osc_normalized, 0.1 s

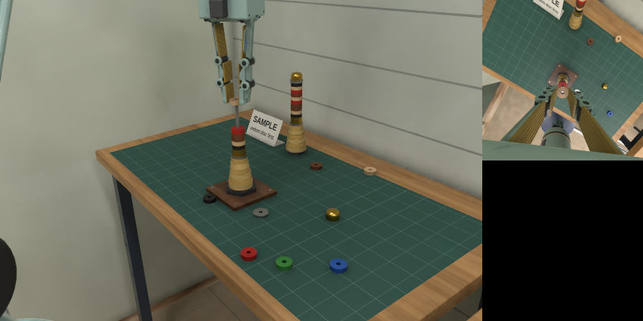R 314 -615 1061, 0 0 -100, -91 -42 0, 30. Camera -501 -74 1343, 75 -50 -42, -57 -82 -4

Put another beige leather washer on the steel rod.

[0.000, 0.000, -0.085, 0.000, 0.000, 0.000, 0.78]
